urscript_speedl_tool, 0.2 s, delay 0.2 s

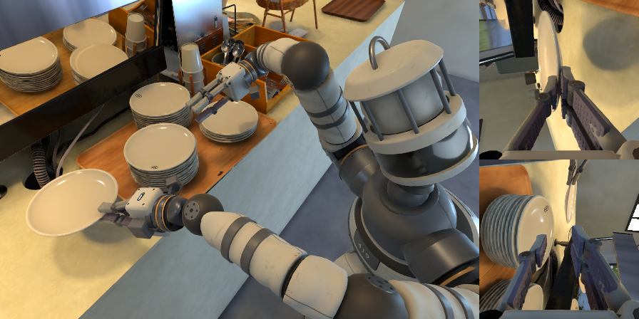R -99 473 644, -73 30 -62, -23 -95 -19, 34. L -259 519 373, -87 38 31, 36 92 -12, 3. Camera 1555, 0 71 71, 100 0 0

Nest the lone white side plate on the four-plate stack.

speedl(in_tool([0.000, 0.000, 0.000, 0.00, 0.00, 0.00]), a=5) # right
rq_move(183) # right
speedl(in_tool([0.222, -0.002, -0.094, 0.15, 0.36, 0.11]), a=5) # left
rq_move(255) # left
